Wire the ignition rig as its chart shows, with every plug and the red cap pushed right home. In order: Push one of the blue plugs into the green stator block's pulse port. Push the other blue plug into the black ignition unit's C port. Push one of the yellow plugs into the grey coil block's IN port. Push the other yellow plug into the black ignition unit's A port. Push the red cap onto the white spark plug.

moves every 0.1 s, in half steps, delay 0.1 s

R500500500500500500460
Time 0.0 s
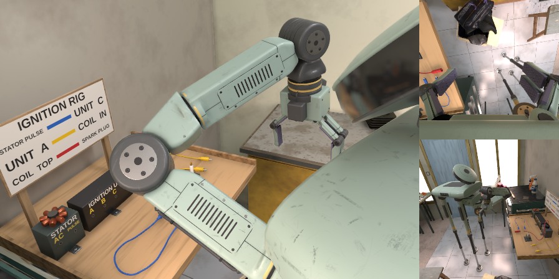C530 R545602410510599504579494439120e467579369

R506492499501502496460
R514482500501506488460
R530462499502512477460
R544438497504518463460
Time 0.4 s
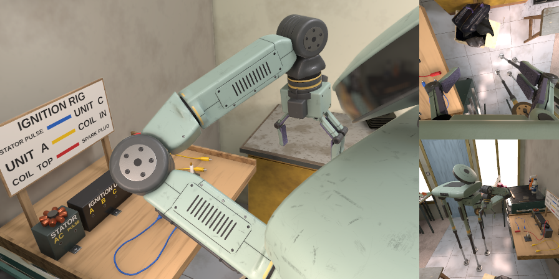C530 R548599410516599504577490437106e467580369

R549414490506524450460
R552396483507530441460
R546388474509534440460
R537384465509536440460
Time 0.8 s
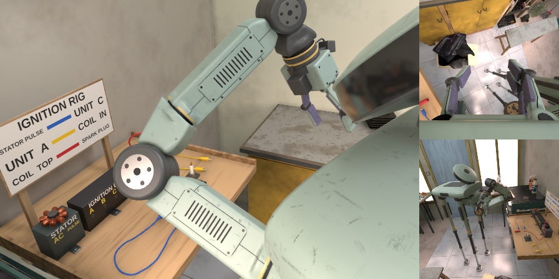C530 R558579407552585501555468423070e466586375

R523382457507538439465
R509380450506542440500
R495384445507544441500
R481388440507546441500
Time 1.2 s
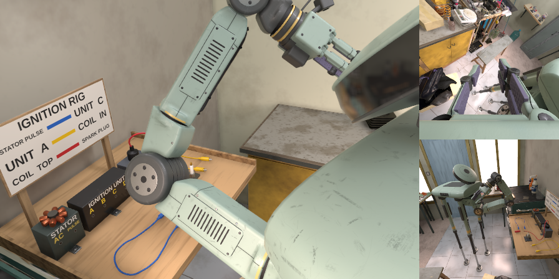C530 R562554397581556486514458410033e469595384

R466396437506546440500
R455404436505548442500
R442414437506550443500e547550558
R430424440505552445500e558550563
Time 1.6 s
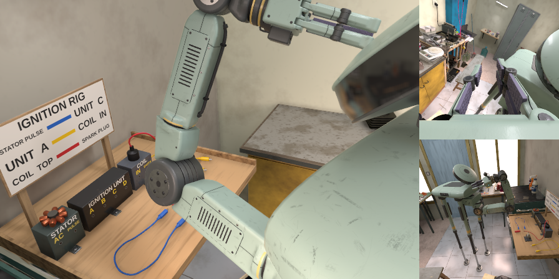C530 R554532384588521458466467412030e475604394

R417440444504554446500e561548559
R409452448506556447500
R400466454506560447500
R395478462506562447500
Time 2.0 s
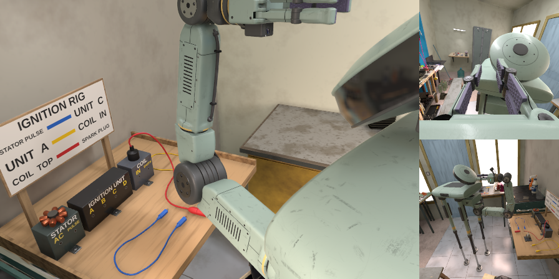C530 R536520372568492427427492433030e487614406

R392496472506564450500
R391510481506562453500
R389524490508566454500
R395538499510564458500
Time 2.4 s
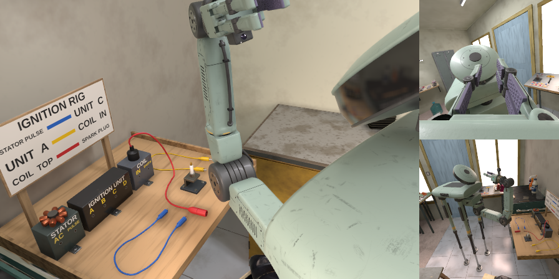C530 R513520367523479405407525472030e505622416

R398550509510564458500
R401560518512564459500
R404574528513566460500
R412582533517564463500
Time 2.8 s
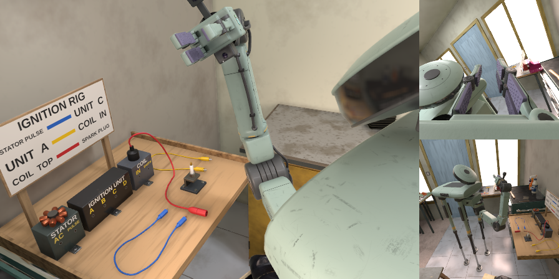C530 R491531369473486405416552516030e526626422

R418590542518562461500
R425596547521560461500
R431604552522558462500
R438610556524556463500
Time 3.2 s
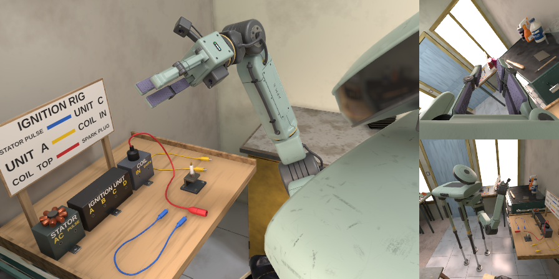C530 R474550379434511425449567554030e547627423

R445612559527552463500
R453616562528550461500
R459620564529546459500
R467622567531542460500e540466489
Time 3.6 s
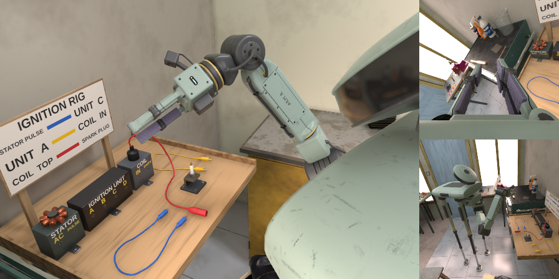C530 R462574392419541457492563577030e563623420

R471626568532538459500
R477624567532534459500
R486624568535528458500
R491622567536524457500
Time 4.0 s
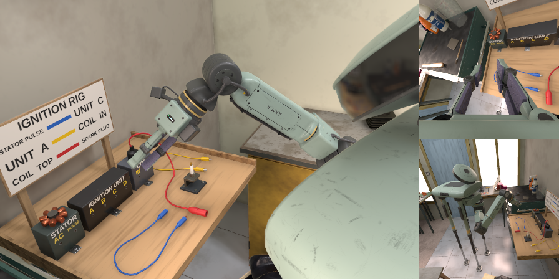C530 R456600406429570490529542586030e570616418

R498614565536520457500
R503600558532514462500
R504576547526510470500
R504550532520506480500
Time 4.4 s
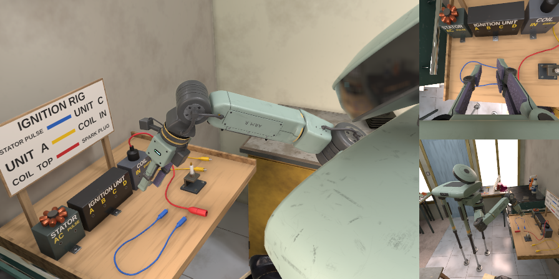C530 R456624420452586516548510587030e568607418

R504524515511502488500
R501508506
R500502500
hold
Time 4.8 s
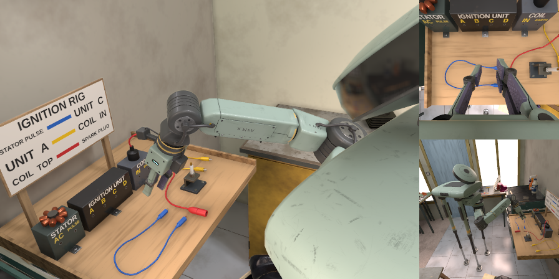C530 R456628423459588523550501587030e566603418

hold
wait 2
R500502500500508500500
R502504501498520499500
R502508504496536502500
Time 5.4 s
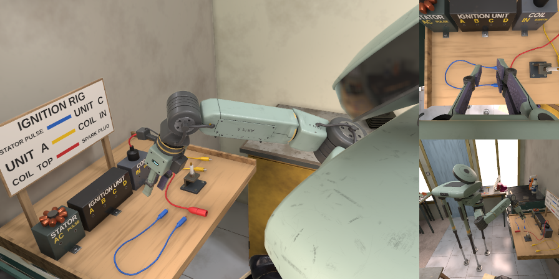C530 R456628423459588524551501586030e566603418

R505512506492550504500
R508520506486566510500e489494502
R507524505481574516500
R505528503475578521500
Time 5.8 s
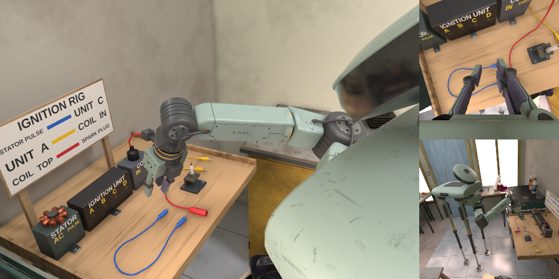C530 R457631424466589531578508562030e564600418

R506532502471580524500
R506534502469580520500
R505536503467580518500
R503532502470574515500
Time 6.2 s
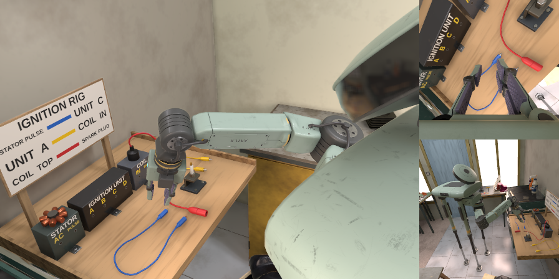C530 R459638424471590532596528506030e563603418

R504526501475564511500
R503518500483546507500
R502512501490528503500
R500506500494514501500
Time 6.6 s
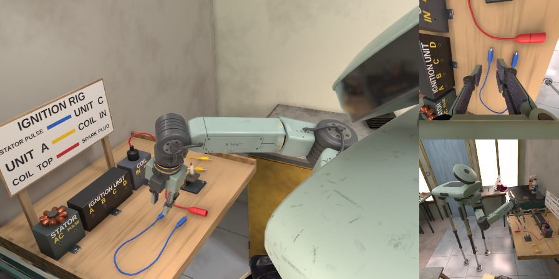C530 R459644425476593527584533457030e562605419

hold
hold
hold
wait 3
R499504502497500498500
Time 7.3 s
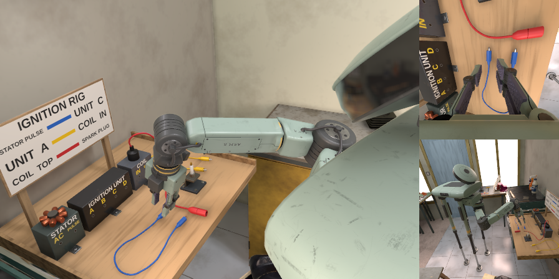C530 R459644425478594526581533451030e561605420

R497508505492500494500
R493516510486500488500
R491522513483500483500
R490526515478500479500
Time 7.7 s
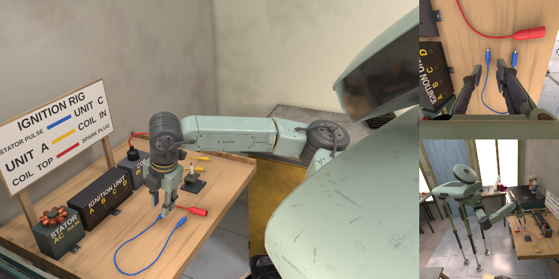C530 R458647426484597519583524449030e558606420

R488528516475500480500
R490530515480500483500
R493530510485500487500
R497524505491502491500
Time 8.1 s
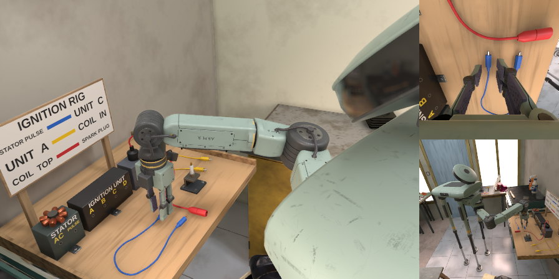C530 R456653429497600503585504447030e548607422

R498518503
R499514502500500500500
R500510500
hold
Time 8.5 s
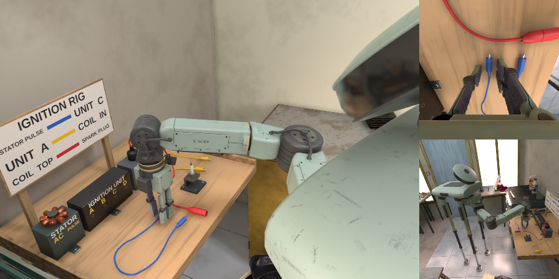C530 R456657430500600500584500446030e545609422

hold
R500500500500500500470
hold
hold
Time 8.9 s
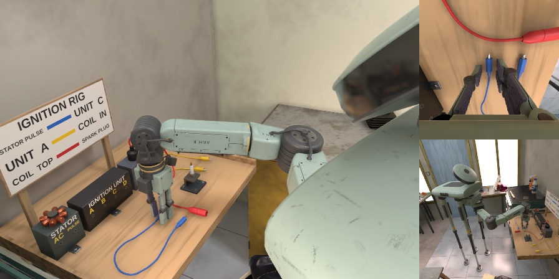C530 R456657430500600500584500446026e545609422

hold
hold
hold
hold
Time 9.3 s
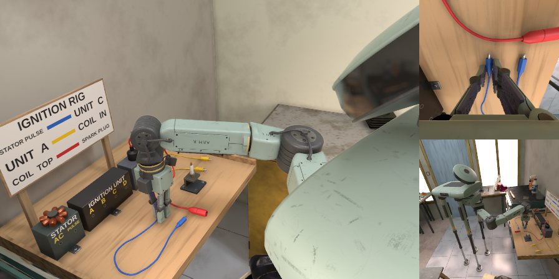C530 R456657430500600500584500446012e545609423

hold
hold
hold
R500492500
R500484500
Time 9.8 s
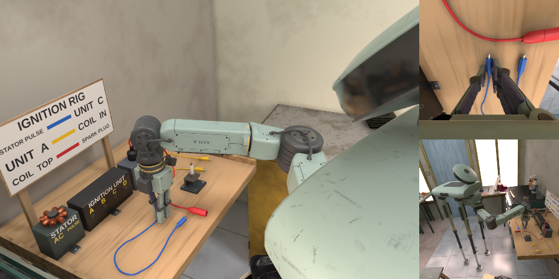C530 R456657430500600500584500446012e545609422

R497476498503496502500
R492470494508490506500
R484468488514478512500
R477472484522468518500e518500498
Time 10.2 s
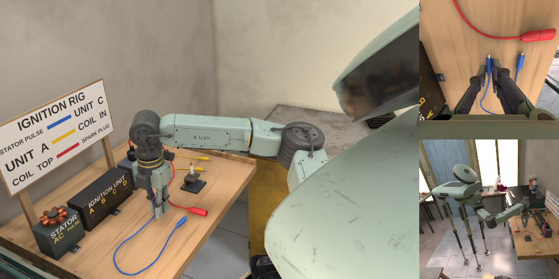C530 R454651429497600504587505451012e545607422

R471478479528460523500
R467484474533454523500
R460486469536448518500
R459490468533446512500
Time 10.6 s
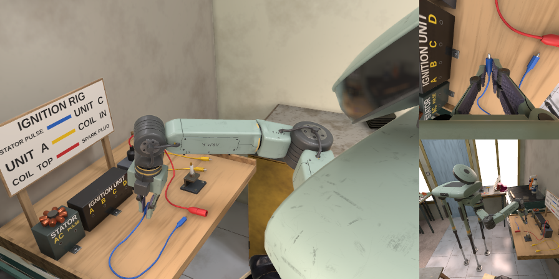C530 R448647424477595521595526484012e549607422

R453494462528442503500
R451496458523438495500
R448498456521436488500
R449502454517434483500
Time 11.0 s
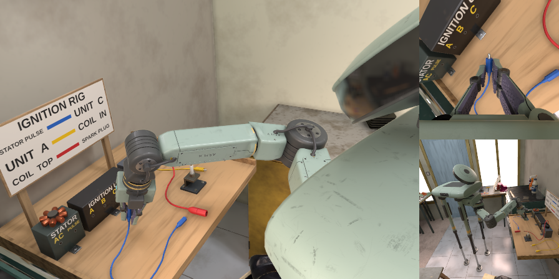C530 R438646416466590527591525532012e546605422

R449506454513434478500
R453508456510436475500
R457510460506440475500
R466510468502448477500
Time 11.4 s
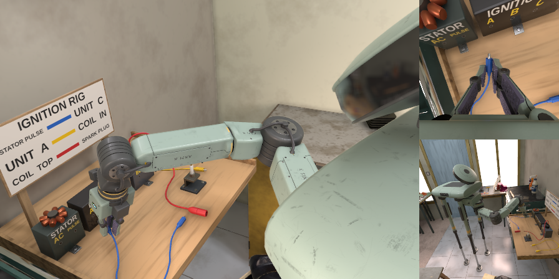C530 R427647406470593520568506573012e533602421

R475508477500462483500
R484506484500478490500
R493502493500488497500
R498500499500496500500
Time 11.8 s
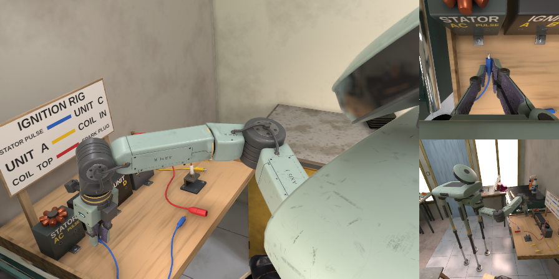C530 R422649402477596514549499587012e523601420

hold
R500500500
hold
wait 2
R497500500498500496500
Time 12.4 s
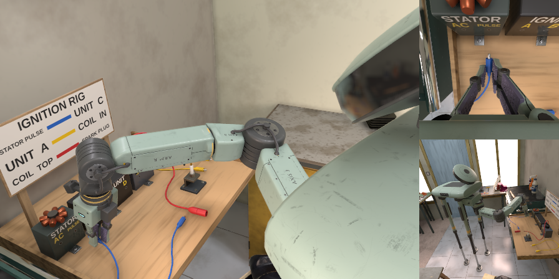C530 R422649402476596514548499588012e522602420

R492500504496500492500
R485500507492500487500
R482500512490500480500
R476500513487500476500
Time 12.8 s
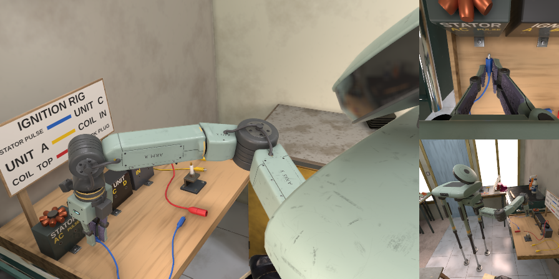C530 R420649403484598509548500588012e518601419

R474500513487500476500
R474500513490500483500
R476500513494500488500
R480500510
